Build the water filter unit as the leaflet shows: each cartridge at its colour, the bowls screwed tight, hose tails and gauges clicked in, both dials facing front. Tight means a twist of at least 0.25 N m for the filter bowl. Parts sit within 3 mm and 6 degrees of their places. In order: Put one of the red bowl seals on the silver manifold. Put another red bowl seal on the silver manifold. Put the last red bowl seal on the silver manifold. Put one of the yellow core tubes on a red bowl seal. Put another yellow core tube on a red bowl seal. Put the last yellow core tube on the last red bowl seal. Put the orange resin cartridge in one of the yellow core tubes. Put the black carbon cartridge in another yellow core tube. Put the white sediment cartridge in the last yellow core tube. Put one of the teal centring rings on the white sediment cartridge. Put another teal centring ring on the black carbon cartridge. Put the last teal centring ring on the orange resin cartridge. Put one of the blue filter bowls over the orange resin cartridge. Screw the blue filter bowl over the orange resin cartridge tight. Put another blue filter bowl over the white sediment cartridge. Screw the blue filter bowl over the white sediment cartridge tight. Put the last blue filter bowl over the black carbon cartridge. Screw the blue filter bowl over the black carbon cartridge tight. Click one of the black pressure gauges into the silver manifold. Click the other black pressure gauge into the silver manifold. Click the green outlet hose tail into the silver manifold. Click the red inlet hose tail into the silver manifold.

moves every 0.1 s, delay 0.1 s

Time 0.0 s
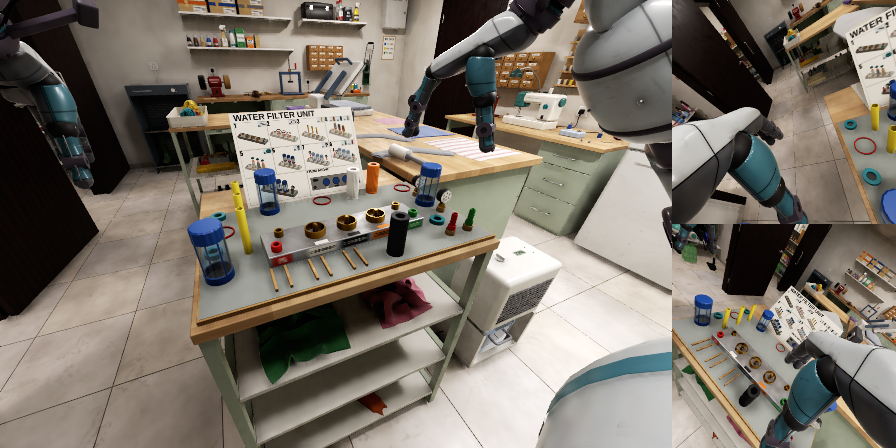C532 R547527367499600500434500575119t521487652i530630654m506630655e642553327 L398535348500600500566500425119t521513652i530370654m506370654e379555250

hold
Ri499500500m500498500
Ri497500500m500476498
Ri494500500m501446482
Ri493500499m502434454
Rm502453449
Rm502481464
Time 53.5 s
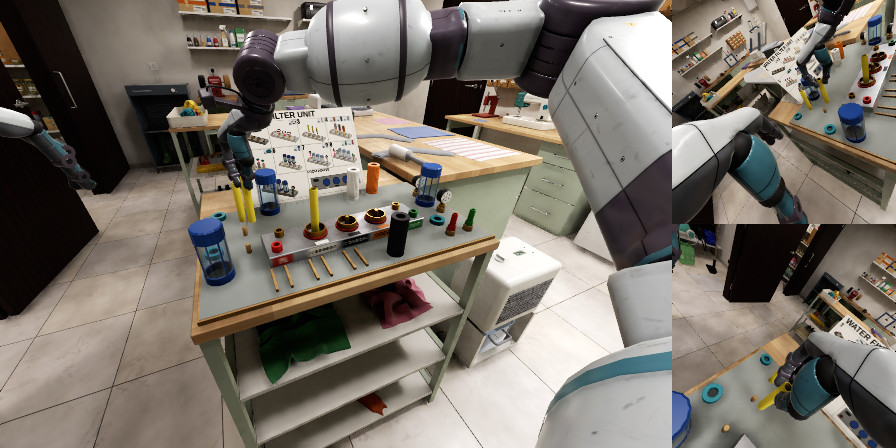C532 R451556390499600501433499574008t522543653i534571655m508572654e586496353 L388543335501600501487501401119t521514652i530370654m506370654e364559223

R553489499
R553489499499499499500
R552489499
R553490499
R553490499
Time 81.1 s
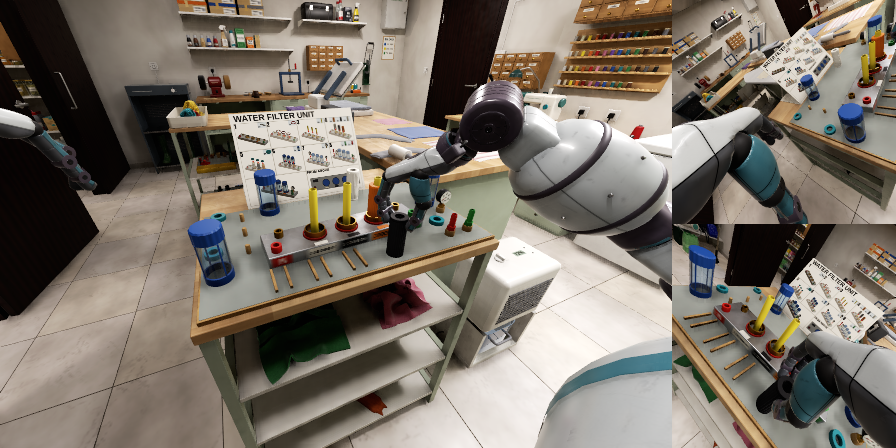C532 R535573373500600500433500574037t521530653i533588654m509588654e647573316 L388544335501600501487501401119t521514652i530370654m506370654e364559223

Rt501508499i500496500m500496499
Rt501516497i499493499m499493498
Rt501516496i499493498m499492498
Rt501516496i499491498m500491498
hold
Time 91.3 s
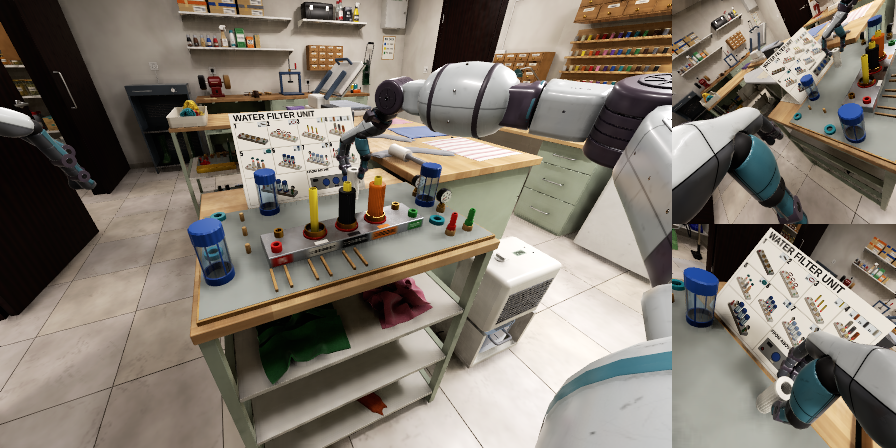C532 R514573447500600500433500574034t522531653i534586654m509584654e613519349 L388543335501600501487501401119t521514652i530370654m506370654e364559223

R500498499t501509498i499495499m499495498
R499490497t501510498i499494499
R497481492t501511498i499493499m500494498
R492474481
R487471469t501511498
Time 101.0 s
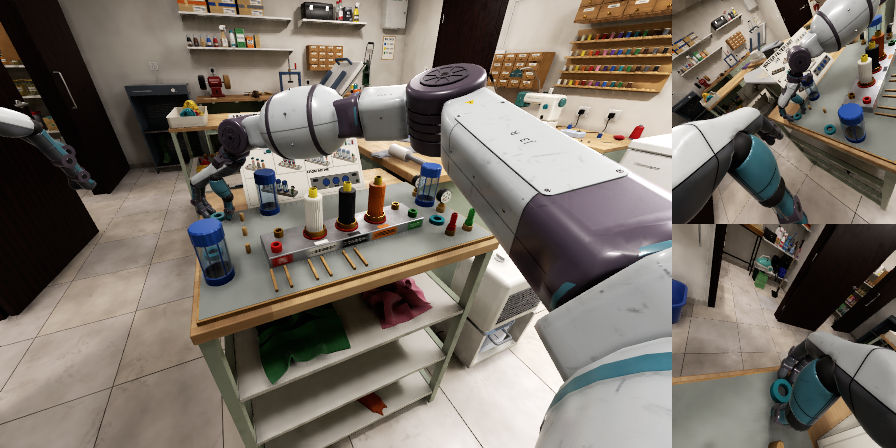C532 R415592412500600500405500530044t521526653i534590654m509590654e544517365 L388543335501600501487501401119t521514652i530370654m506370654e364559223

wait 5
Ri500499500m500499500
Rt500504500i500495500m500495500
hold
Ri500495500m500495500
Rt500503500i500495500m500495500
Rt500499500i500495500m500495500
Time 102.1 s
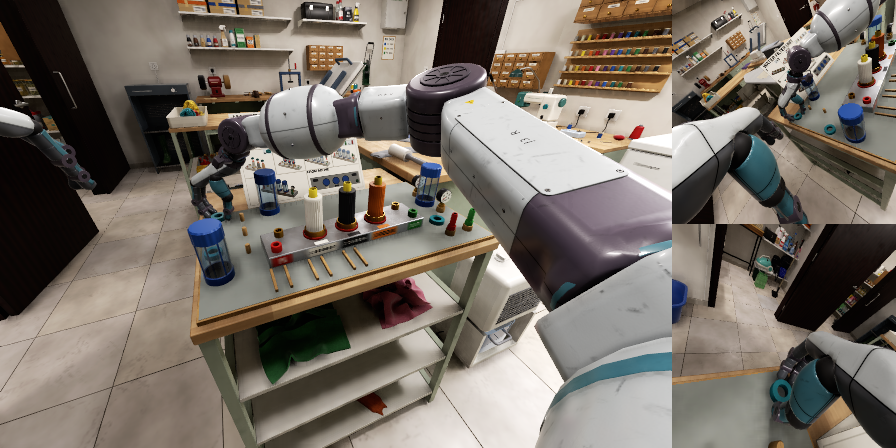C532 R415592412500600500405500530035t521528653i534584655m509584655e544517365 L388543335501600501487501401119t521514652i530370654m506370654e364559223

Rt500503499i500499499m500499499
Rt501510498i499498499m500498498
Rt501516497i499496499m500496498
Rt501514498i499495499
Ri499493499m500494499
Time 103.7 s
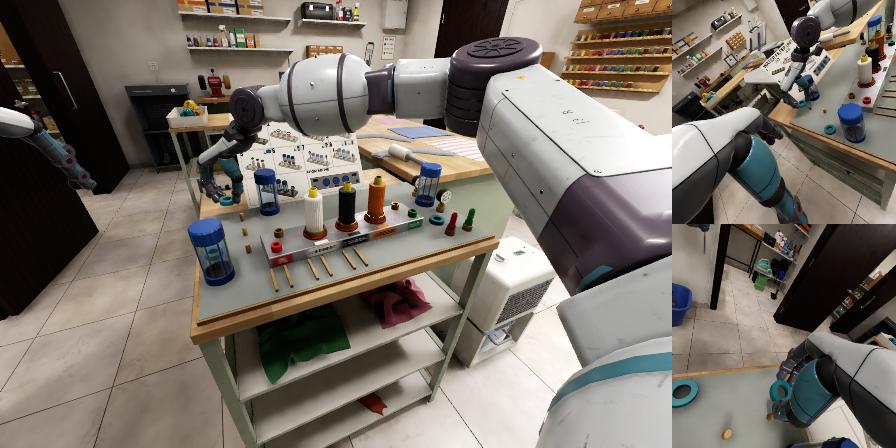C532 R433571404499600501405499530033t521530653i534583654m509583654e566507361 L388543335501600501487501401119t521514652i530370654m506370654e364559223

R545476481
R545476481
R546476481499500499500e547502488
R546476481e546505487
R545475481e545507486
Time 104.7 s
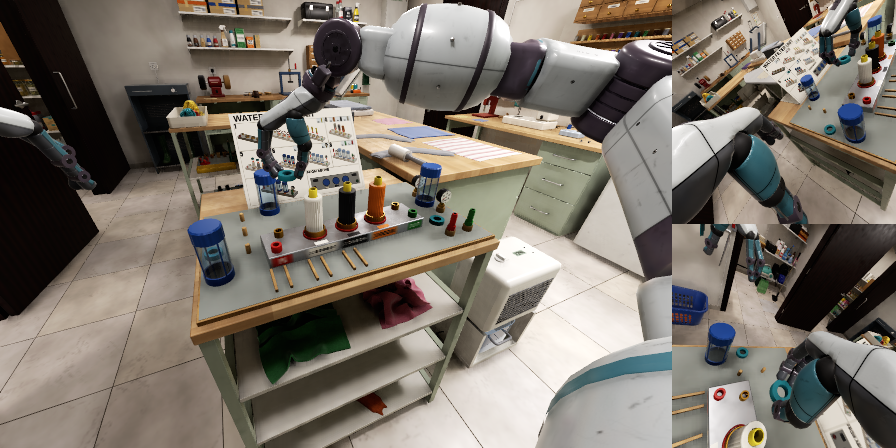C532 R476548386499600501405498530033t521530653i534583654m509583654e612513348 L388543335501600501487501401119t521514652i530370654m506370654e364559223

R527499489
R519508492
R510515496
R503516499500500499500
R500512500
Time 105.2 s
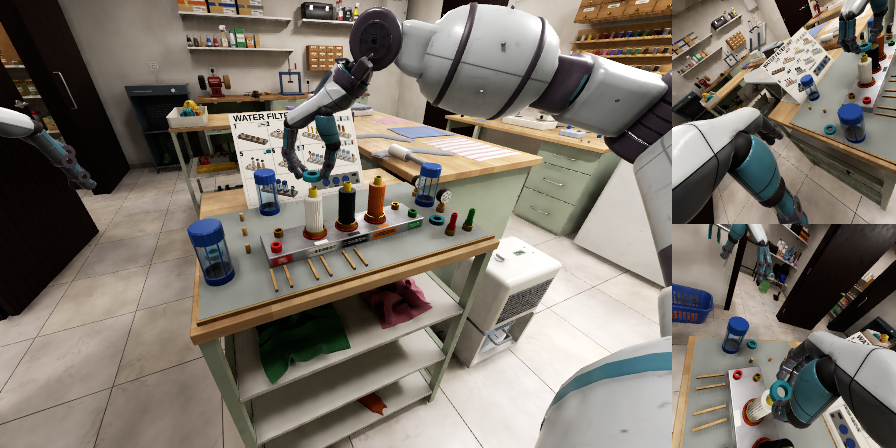C532 R487550381499600500405499530033t521530653i534583654m509583654e619519345 L388543335501600501487501401119t521514652i530370654m506370654e364559223

R500507500
hold
R500501500
hold
hold
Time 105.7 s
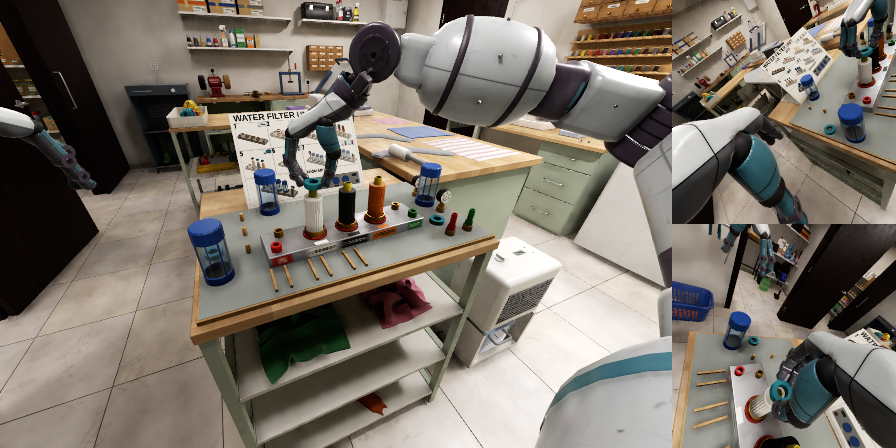C532 R487553381500600500405500530033t521530653i534583654m509583654e620519345 L388543335501600501487501401119t521514652i530370654m506370654e364559223

R500501500
R500502500
R499503501
R498503501
R498504501
R500505500
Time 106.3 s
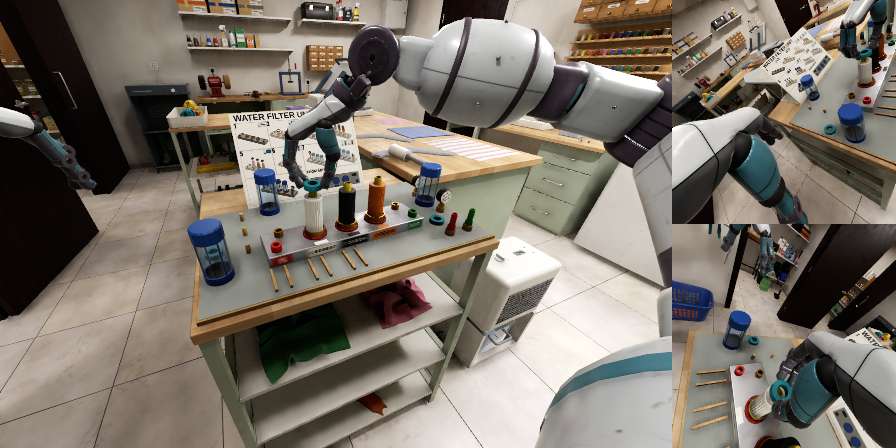C532 R487554382500600500405500530033t521530653i534583654m509583654e619519345 L388543335501600501487501401119t521513652i530370654m506370654e364559223

R500506500
R500506500
R500506500
R500506500
R500506500
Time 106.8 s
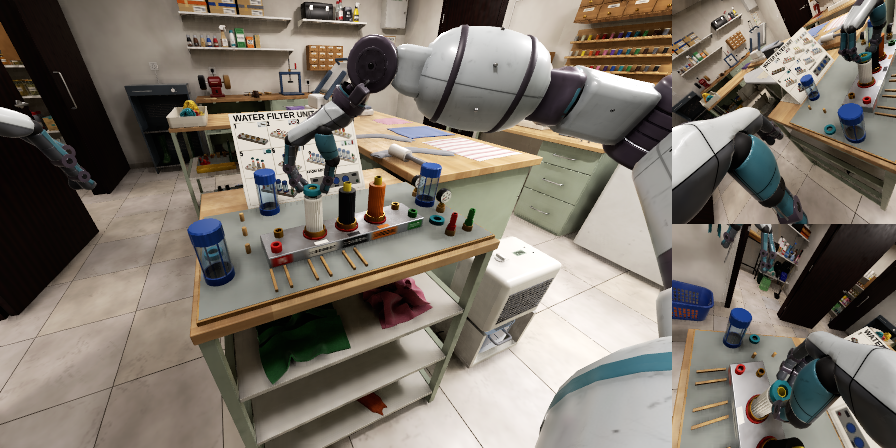C532 R487557382500600500405500530033t521530653i534583654m509583654e620520345 L388543335501600501487501401119t521514652i530370654m506370654e364559223

R500506500
R500505500
hold
hold
R500500500
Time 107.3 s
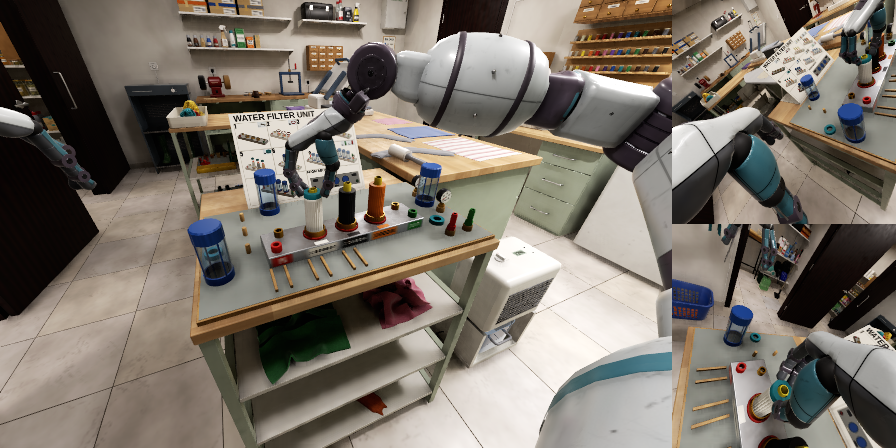C532 R487559382500600501405500530033t521530653i534583654m509583654e620521345 L388543335501600501487501401119t521514652i530370654m506370654e364559223

hold
hold
hold
Rt501509498i500496499m499496499
Rt500502500i500499500m500499500
Rt500499500i500501500m500501500
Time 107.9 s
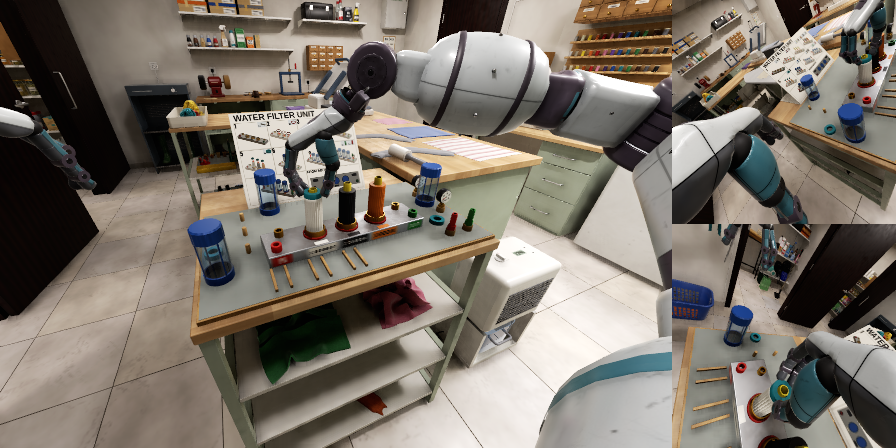C532 R487559382500600500405500530034t521530653i534584654m509584655e620521345 L388543335501600501487501401119t521514652i530370654m506370654e364559223

hold
Rt500499500i500501500m500501500
Ri500501500m500501500
Rt500496500i500504500m500504500
Rm500504500
Ri500504500m500504500
Rt501500500
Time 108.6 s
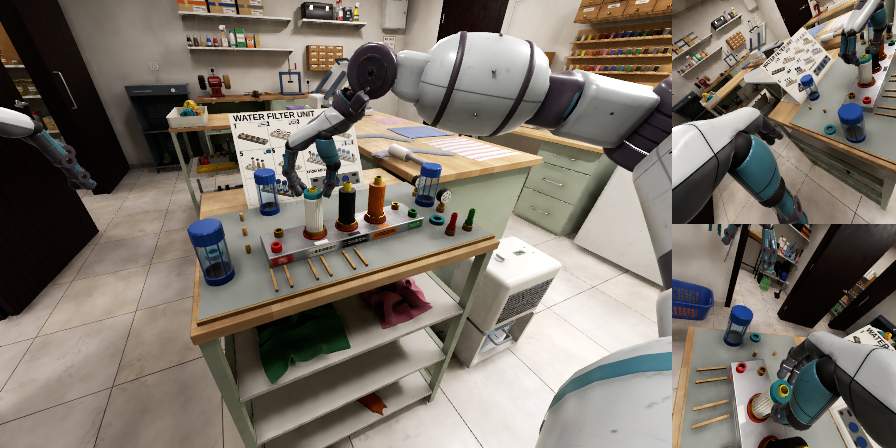C532 R487559382500600500405500530044t521525653i534589655m509590655e620521345 L388543335501600501487501401119t521514652i530370654m506370654e364559223

R500497500
R500488500t500501500
R499479500
R497475499
R492479498500499500500t500499500i500501500m500501500
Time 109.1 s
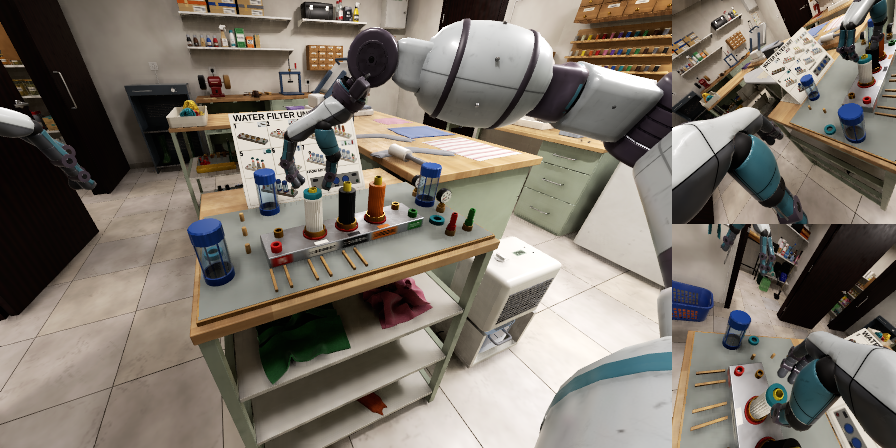C532 R486552381500600501405500530044t521525653i534590655m509590655e619518345 L388543335501600501487501401119t521514652i530370654m506370654e364559223

R482488497500497500500
R471499495500495500500
R462512493500493500500
R456520492500493500500
R454525491499492500500e463490516
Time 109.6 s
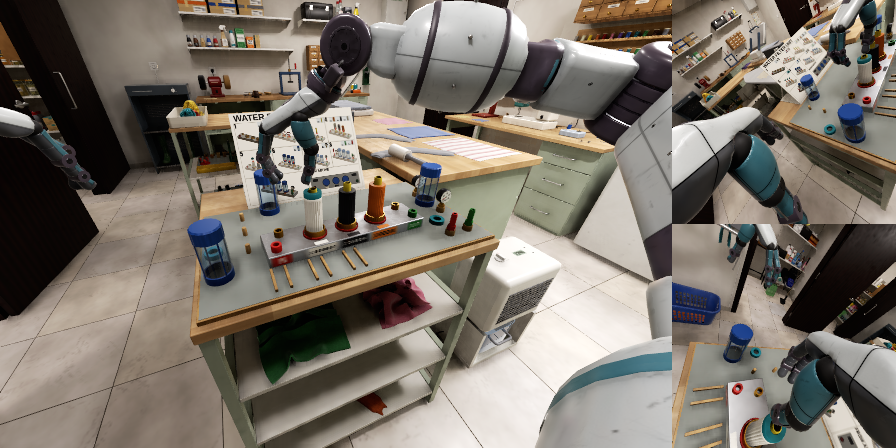C532 R471553379500600500402500521046t521525653i534591655m509591655e607509350 L388543335501600501487501401119t521514652i530370654m506370654e364559223

R454527490500492500500e462493516
R454528491500492501500
R454526490500492501500
R454527490500492501500
R455527491500493501500
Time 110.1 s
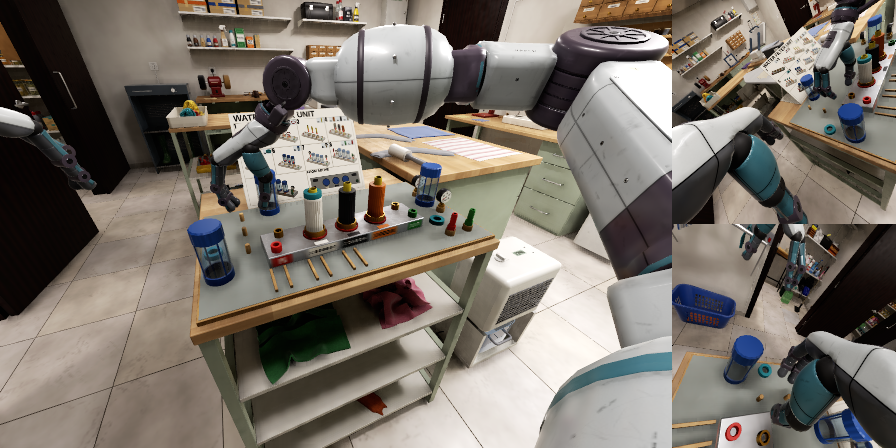C532 R445568373501600500400501506046t521525653i534591655m509591655e585505357 L388543335501600501487501401119t521514652i530370654m506370654e364559223

R456529492500493501500
R461530492500493501500
R470531494500495501500
R481529496500497501500
R491524498e490513505
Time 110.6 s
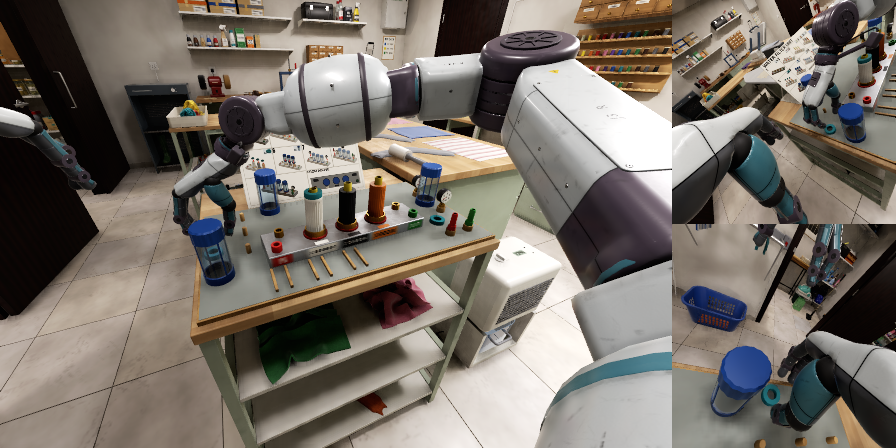C532 R429581370501600499400501497046t521525653i534591655m509591655e566508362 L388543335501600501487501401119t521514652i530370654m506370654e364559223

R497518500e497512504
R500511501e500507502
R500504500e500500500
R500502499
hold
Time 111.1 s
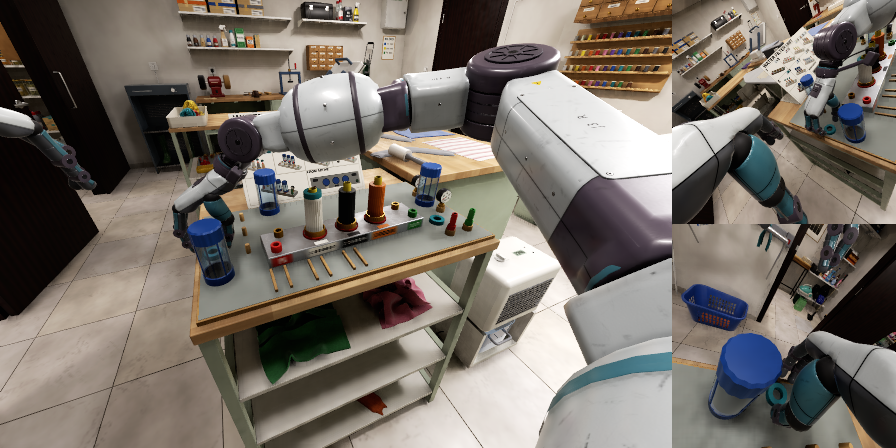C532 R428586370500600500400500497046t521525653i534591655m509591655e565511363 L388543335501600501487501401119t521514652i530370654m506370654e364559223

hold
hold
R500501500t500501500
R501503500501499500500i500499500m500499500
R501505500
R501506500
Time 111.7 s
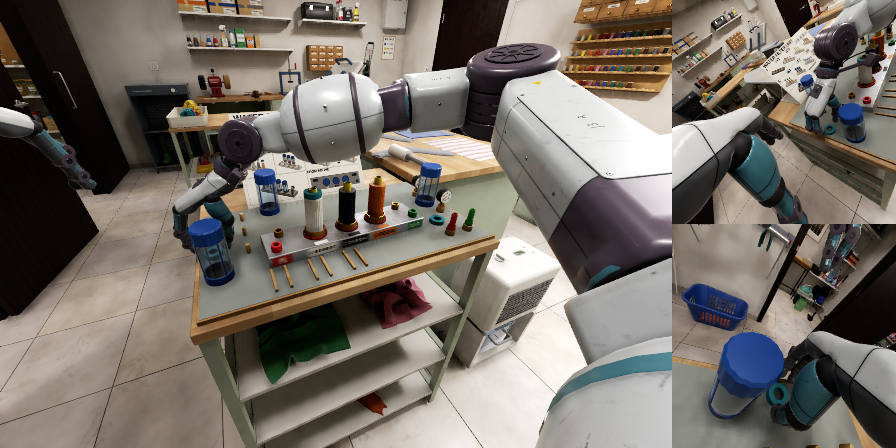C532 R429588370500600501400500496045t521525653i534590655m509590655e565511363 L388543335501600501487501401119t521514652i530370654m506370654e364559223

R500506500
R500505500
R500505500
R500504500
R500504500
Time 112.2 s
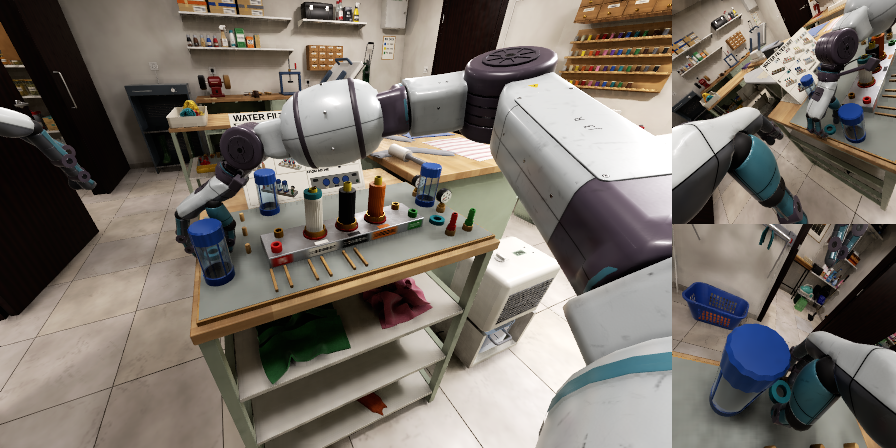C532 R429591370500600500400500496044t521525653i534590655m509590655e565512363 L388543335501600501487501401119t521514652i530370654m506370654e364559223

R500504500
R500505500
R500504500
R500500500
hold
hold
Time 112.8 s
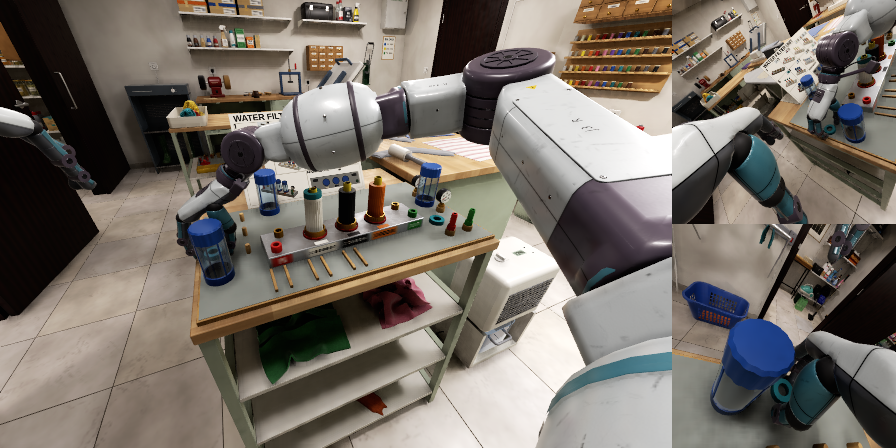C532 R429592370500600501400500496044t521525653i534590655m509590654e565512363 L388543335501600501487501401119t521514652i530370654m506370654e364559223

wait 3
Ri500499500m500498500
Rt500504500i500495500m500495500
Rm500495500
Rt500504500i500495500m500495500
Rt500504500i500495500m500495500
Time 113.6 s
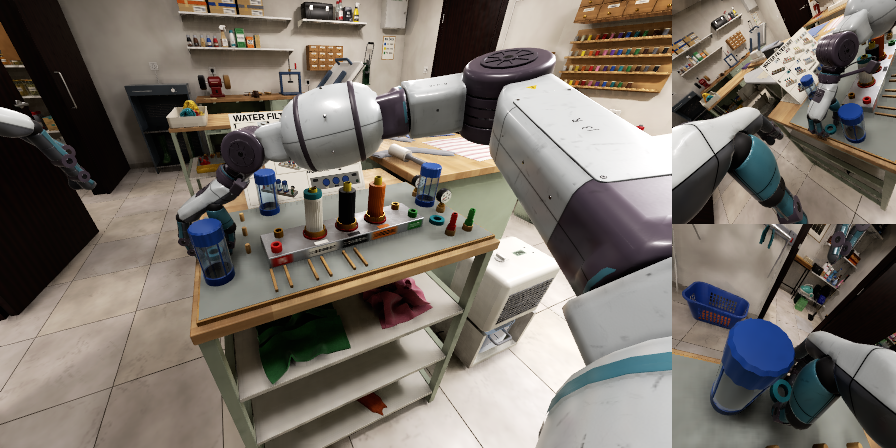C532 R429592370500600500400500496035t521529653i534585655m509584655e565512363 L388543335501600501487501401119t521514652i530370654m506370654e364559223

Rt500504500i500495500m500495500
Rt500501500i499499500m500499500
Rt501507499i499498499m500497499
Rt501512497i499495498m500495497
Rt501515497i499494498m500494497
Rt501515497i499493499m499493498
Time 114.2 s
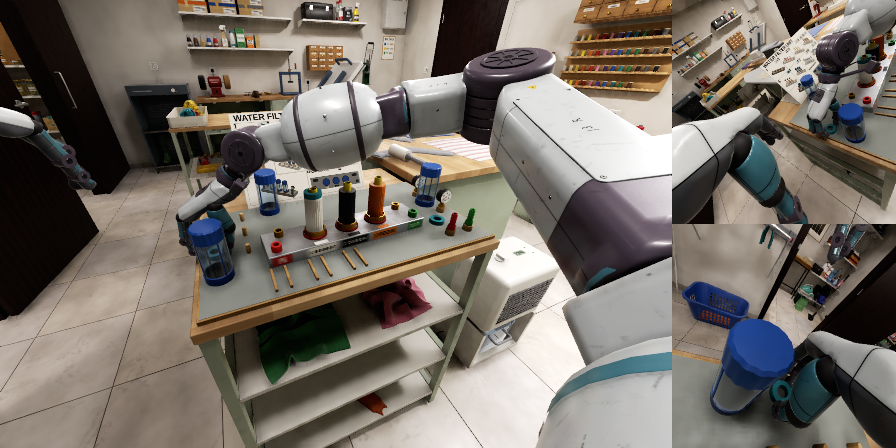C532 R429592370500600500400500496032t522530653i534583654m509582654e565512363 L388543335501600501487501401119t521514652i530370654m506370654e364559223

hold
hold
R501488500
R504475501
R512461503500503501500
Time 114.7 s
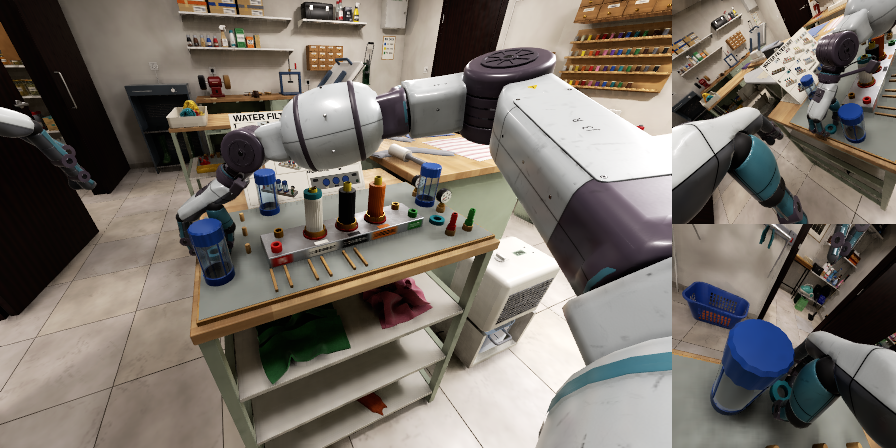C532 R429587370500600501400500496032t521530653i533583655m508582655e566510362 L388543335501600501487501401119t521513652i530370654m506370654e364559223

R522456505500506500500
R532455508500508500500
R539460510500509500500
R544465512500511499500
R547468513500512499500e545499486
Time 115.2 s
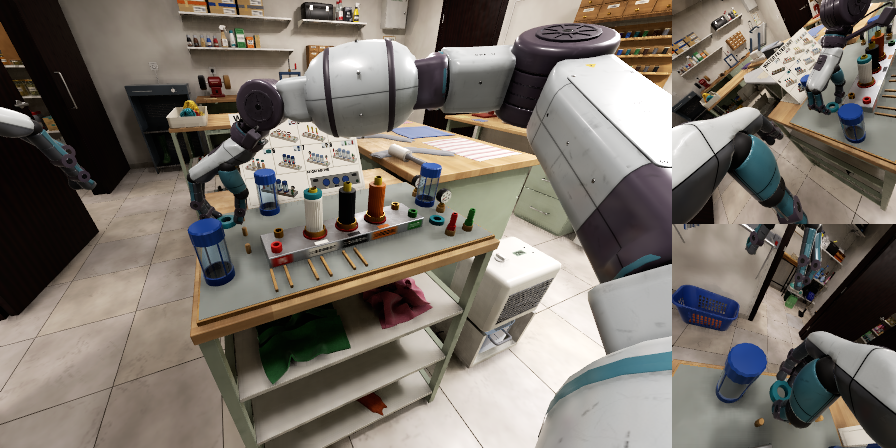C532 R443567374499600501400499508032t521530653i533583655m508582655e584504357 L388543335501600501487501401119t521514652i530370654m506370654e364559223

R548472513499513499500e545505486
R550474514499513499500e545508485
R550475514500513499500e544510484
R550475514500513499500
R551476513500513499500
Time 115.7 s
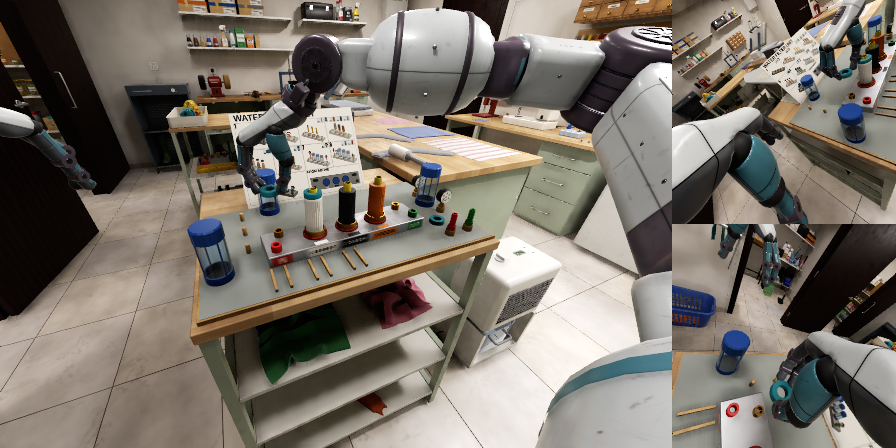C532 R469553380499600501405499531031t521530653i533583655m508582655e607509349 L388543335501600501487501401119t521514652i530370654m506370654e364559223

R551476514500513499500
R552479514500513499500
R551482514500513499500
R548490513499512499500
R542499512500511499500
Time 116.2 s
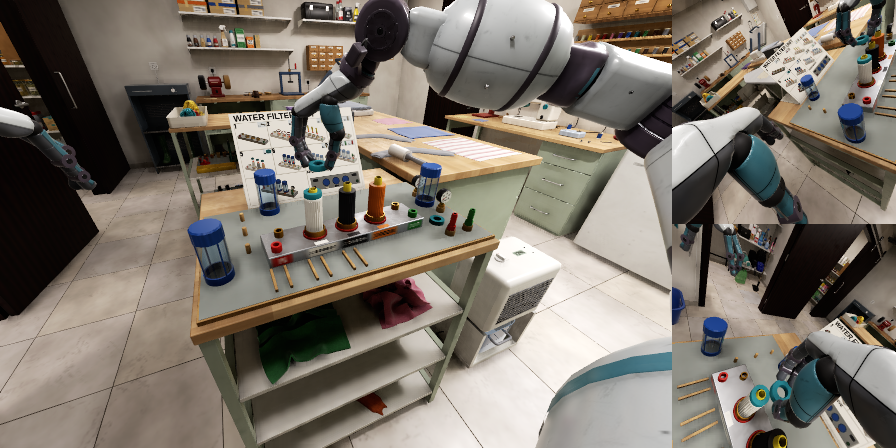C532 R497542388498600500415498553031t521530653i533583655m508582655e625519341 L388543335501600501487501401119t521514652i530370654m506370654e364559223

R531512509500508499500t500514497i499493498
R520522507500506499500
R510525504
R503521501
R500512500
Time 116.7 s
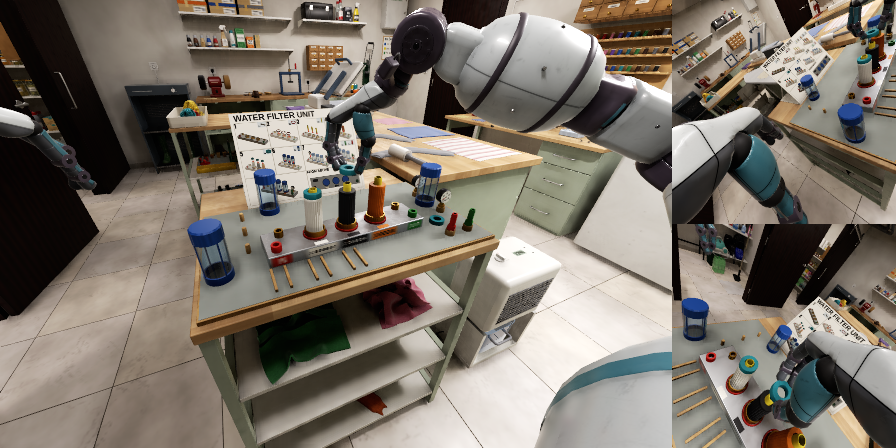C532 R507551391499600500421499561031t520530653i533582655m508582655e631529337 L388543335501600501487501401119t521514652i530370654m506370654e364559223

R500506500
R500502500
R500502500
hold
hold
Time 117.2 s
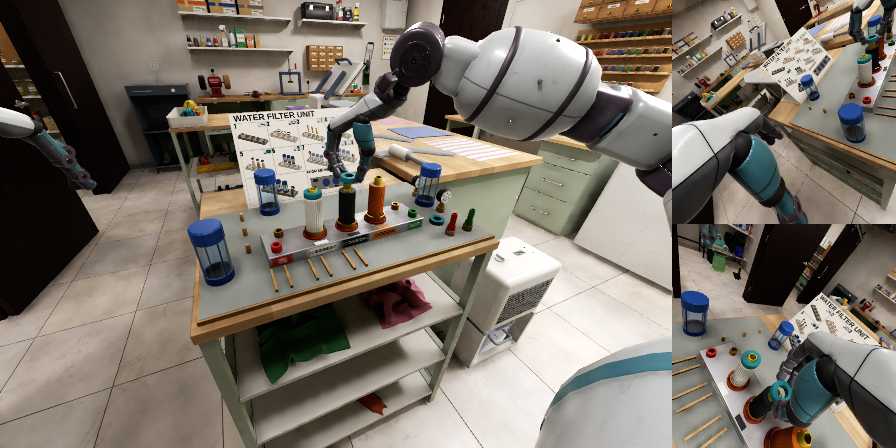C532 R507553391499600500421499561031t520530653i533582655m508582655e632530337 L388543335501600501487501401119t521514652i530370654m506370654e364559223

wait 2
R499501500
R498503499
R498504499
R498504499
R499504500
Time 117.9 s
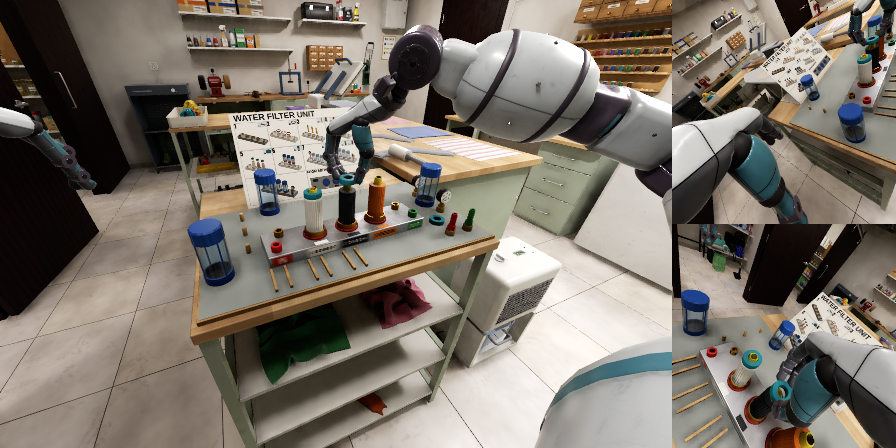C532 R506554390499600500421499561031t520530653i533582655m508582655e632530337 L388543335501600501487501401119t521514652i530370654m506370654e364559223

R500505500
R500506500
R500507500
R500506500
R500506500
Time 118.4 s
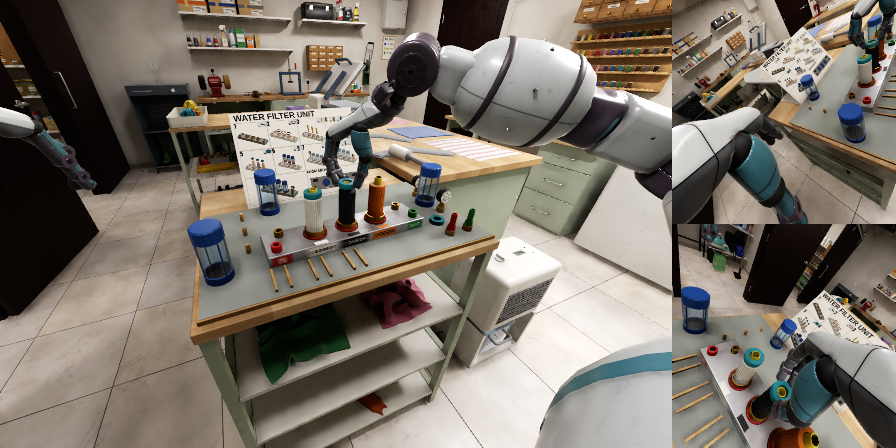C532 R506557390499600500421499561031t520530653i533582655m508582655e632531337 L388543335501600501487501401119t521514652i530370654m506370654e364559223

R500506500
R500505500
hold
hold
Rt501507499i500496499m500497499
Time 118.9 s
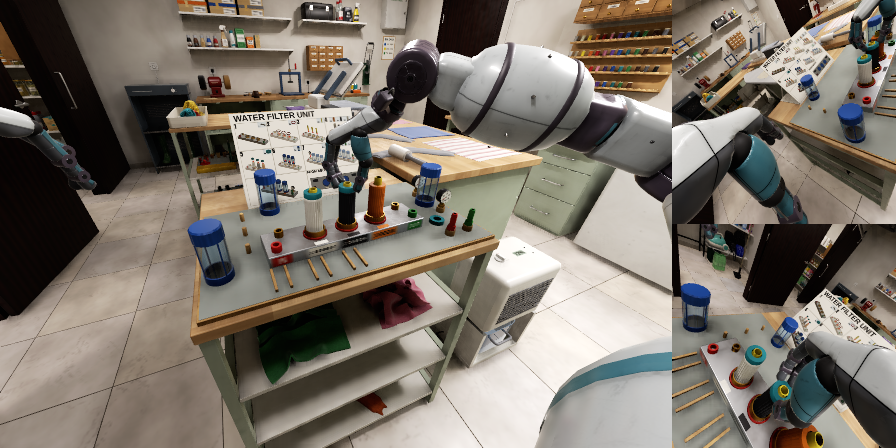C532 R506559390499600500421499561033t520529653i534583655m508583655e632531337 L388543335501600501487501401119t521514652i530370654m506370654e364559223

Rt501500500i500500501m500499500
Rt500499500i500501500m500501500
hold
Rt500499500i500501500m500501500
Ri500501500m500501500
Rt500496500i500505500m500505500
Rt500495500
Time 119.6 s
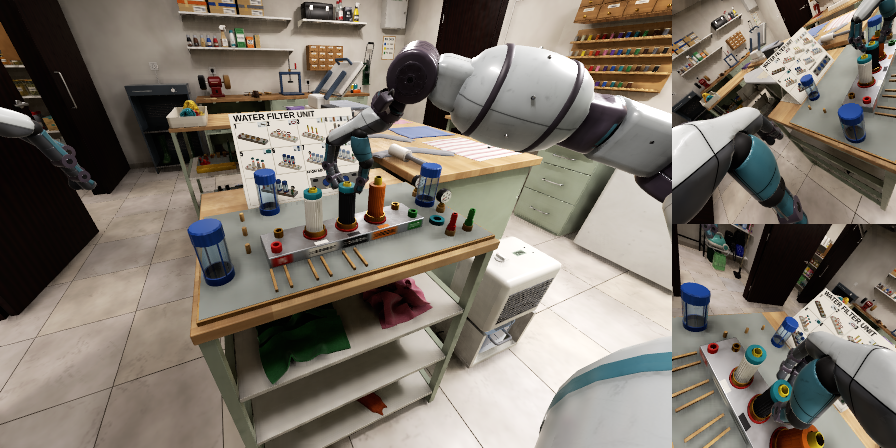C532 R506559390499600500421499561040t520526653i534587655m508587655e632532337 L388543335501600501487501401119t521514652i530370654m506370654e364559223

Rt500497500m500504500
Rt501501500
R501494500t501501500i500501500m500502500
R502483501t501501500
R507474502m501501500
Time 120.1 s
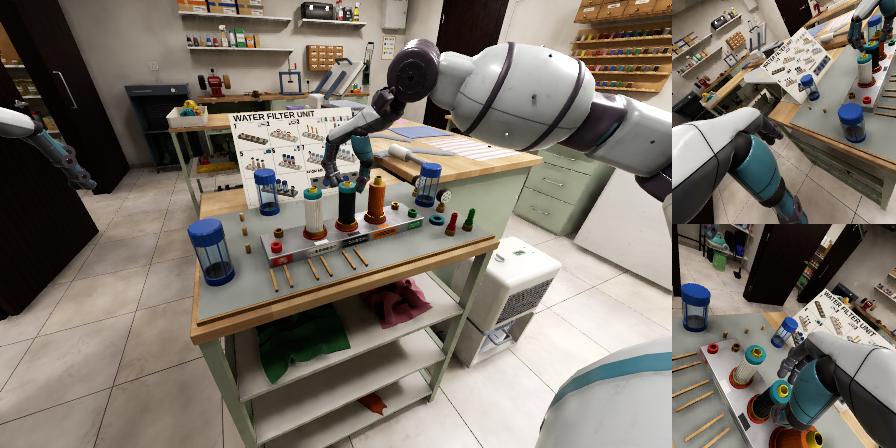C532 R507555391499600500421499561044t521525653i534590655m508591655e632531337 L388543335501600501487501401119t521513652i530370654m506370654e364559223

R516472504
R529478507t500499500i500501500m500501500
R542489511
R550500513
R553508514500500499500
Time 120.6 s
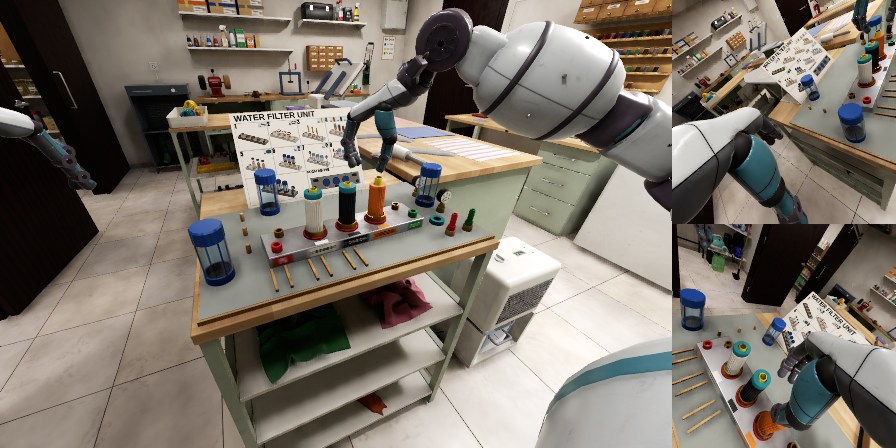C532 R525548395498600500421499561046t521525653i534591655m509591655e637540333 L388543335501600501487501401119t521514652i530370654m506370654e364559223

R553513514e516536483
R552517514
R552520513
R551520514
R550524514
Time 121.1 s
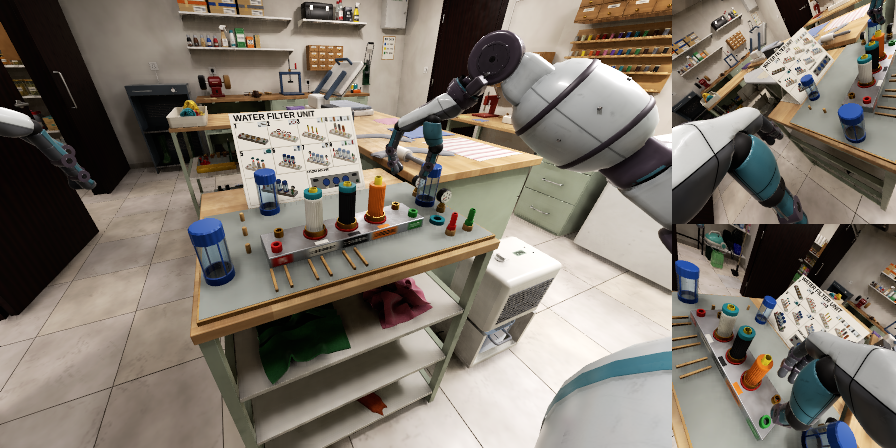C532 R550556402499600501421499561046t521525653i534591655m509592655e645559323 L388543335501600501487501401119t521514652i530370654m506370654e364559223

R548528513
R543533511
R537538510
R528541507e507521481
R516541504
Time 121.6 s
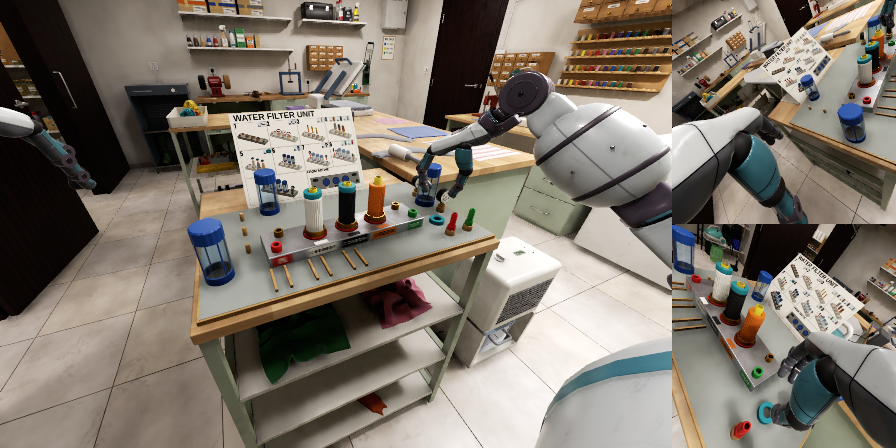C532 R571576407499600500421499561046t521525653i534591655m509592655e648574313 L388543335501600501487501401119t521514652i530370654m506370654e364559223

R506535502
R501526501
R500517500
R500509499
R500504500
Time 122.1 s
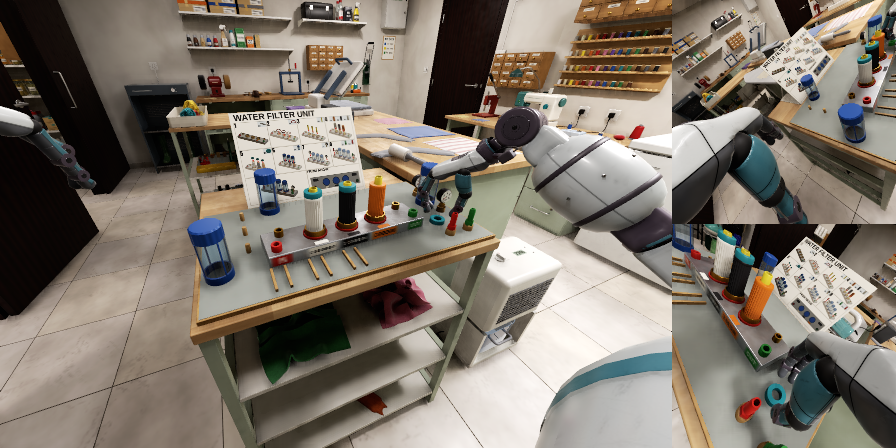C532 R572586408500600500421500561046t521525653i534591655m509592655e650579309 L388543335501600501487501401119t521514652i530370654m506370654e364559223

hold
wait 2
R500501500t500501500m500499499
R500504500499501500500
R500506500
R500506500
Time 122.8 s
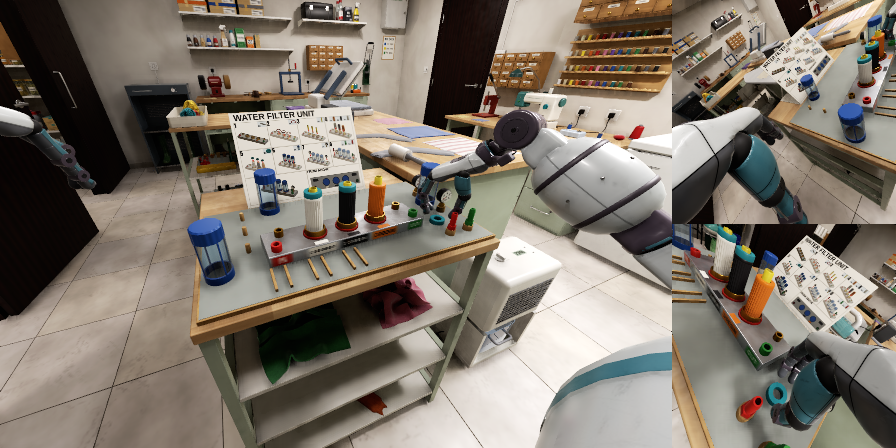C532 R572588408500600499421500562045t521526653i534591655m509590654e650579308 L388543335501600501487501401119t521514652i530370654m506370654e364559223

R500506500
R500506500
R500506500
R500505500
R500505500
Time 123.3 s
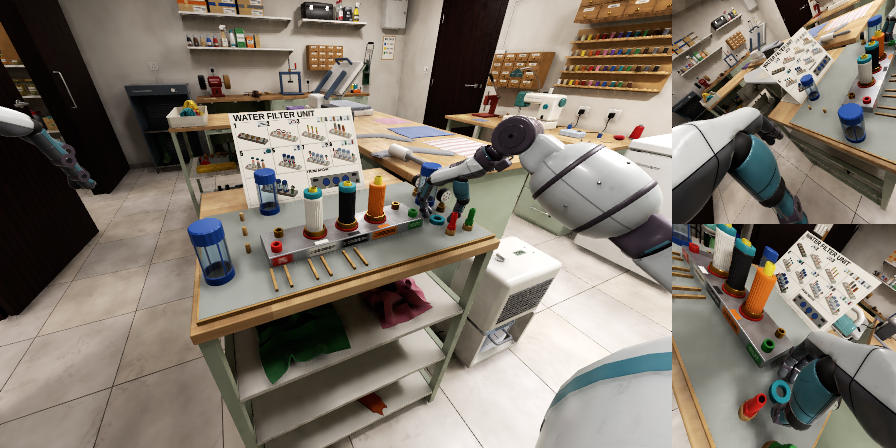C532 R572591408500600499421500562045t521526653i534591655m509590654e650580308 L388543335501600501487501401119t521514652i530370654m506370654e364559223

R500505500
R500505500
R500500500
hold
Ri500499499
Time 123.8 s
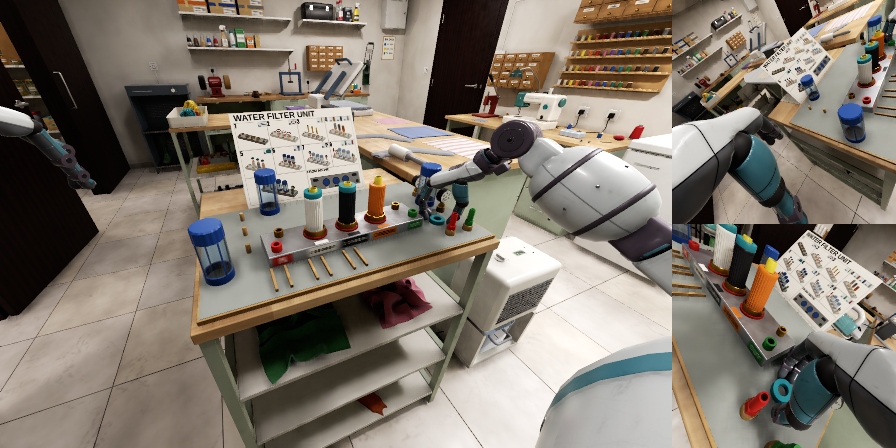C532 R572592408500600500421500562044t521526653i534591655m509590654e650581307 L388543335501600501487501401119t521514652i530370654m506370654e364559223

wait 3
Rt500501500m500499500
Rt500505500i500497500m500496500
hold
Rt500504500m500496500
Rt500504500i500497500m500496500
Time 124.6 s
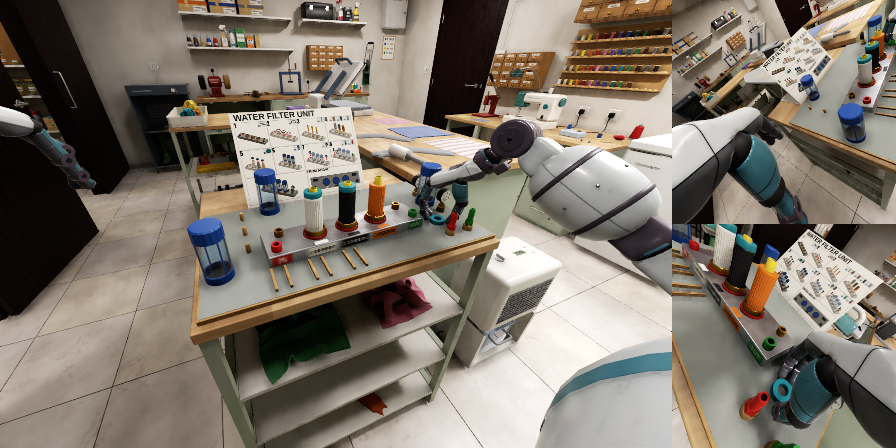C532 R572592408500600499421500562037t521530653i534587654m509587654e650581307 L388543335501600501487501401119t521514652i530370654m506370654e364559223

Rt500504500m500496500
Rt500499500i500497500m500501500
Rt501504499i499500500m500499499
Rt501510498i499498500m500496499
Rt501513497i499497499m500495498
Rt500509498i500497499m500496499
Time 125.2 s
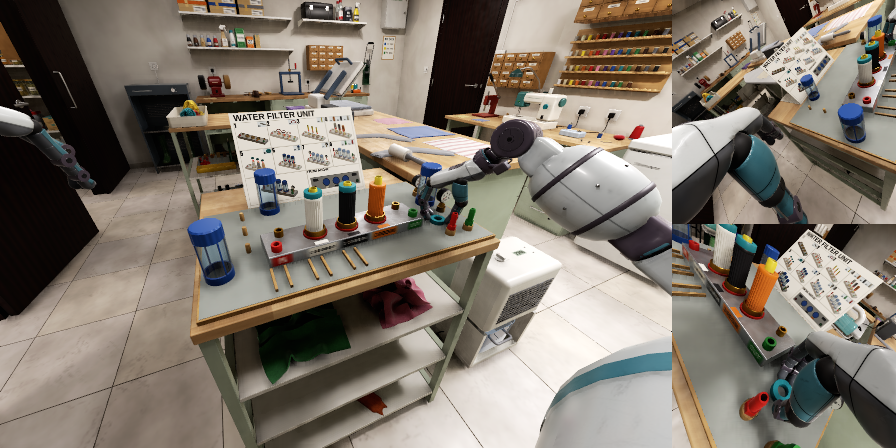C532 R572592408500600499421500562033t522532653i533586654m509585654e650581307 L388543335501600501487501401119t521514652i530370654m506370654e364559223

Rt500509498i500495499m500495499
hold
hold
R498489500
R496478499t500510498
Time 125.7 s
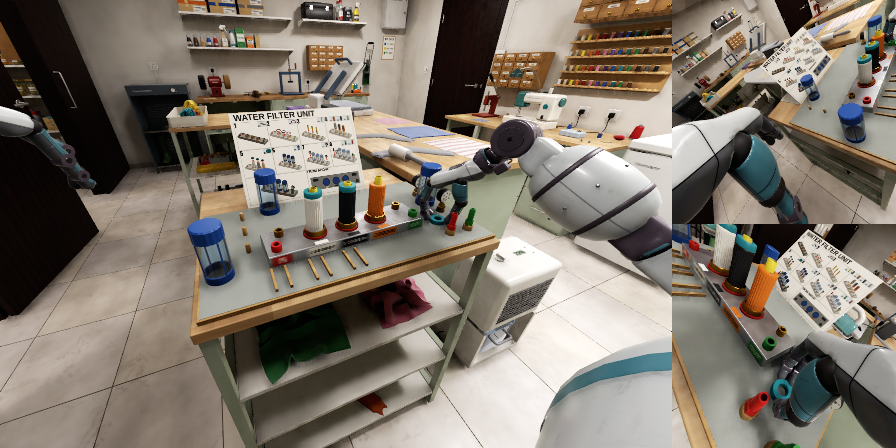C532 R572591408500600499421500562032t522533653i534586654m509585654e650580308 L388543335501600501487501401119t521514652i530370654m506370654e364559223

R487466498500501500500t500511498i499495499m500494498
R479461496500503500500
R470459494500504499500t501512498i499494499m500493498
R464462492500504499500t501512497
R461464493500504500500t501513497m500493498
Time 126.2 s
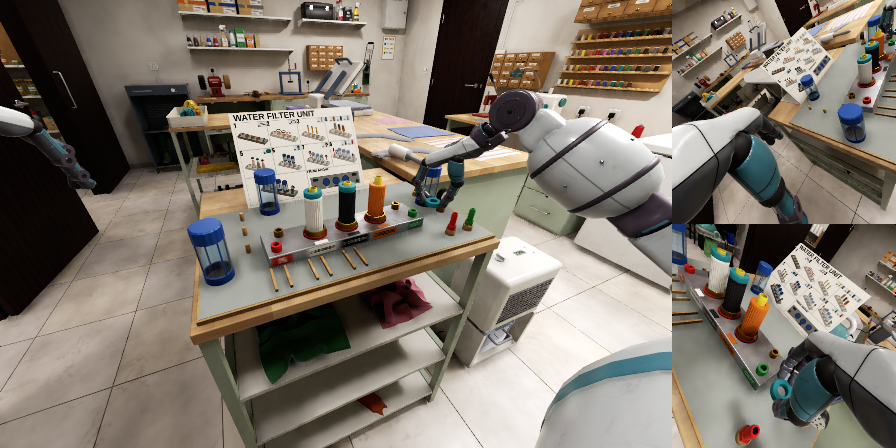C532 R560571405501600500424501565032t521533653i533585654m509584654e647569317 L388543335501600501487501401119t521514652i530370654m506370654e364559223

R460466493500504500500
R460467492500504500500
R460467492500504500500
R461467492500504501500
R463469493500504501500
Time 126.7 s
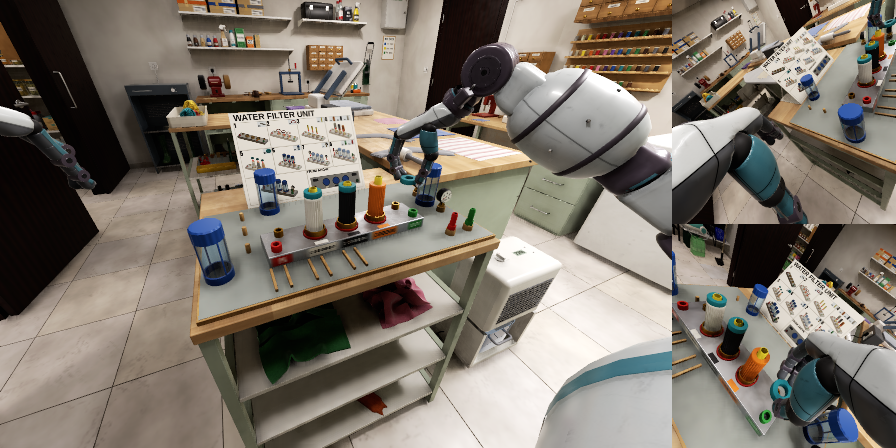C532 R539554401501600499429501571032t522533653i533585654m509584654e642551328 L388543335501600501487501401119t521514652i530370654m506370654e364559223

R467476493500503501500
R472484494501503500500
R479496496
R485505498500501501500
R492513499
